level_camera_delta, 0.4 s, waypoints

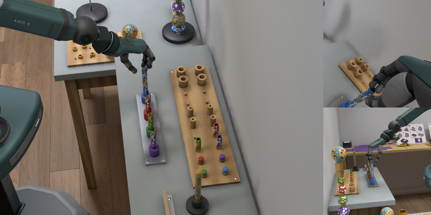R -92 1064 1160, 15 99 5, 94 -15 30, 14, tips 15 32 124, 24 61 125, 6 62 125. Base. Camera 1210, -2 73 68, 100 2 0

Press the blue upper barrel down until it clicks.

R499520499499500502501t500500500i500500500m500500500 B500500500
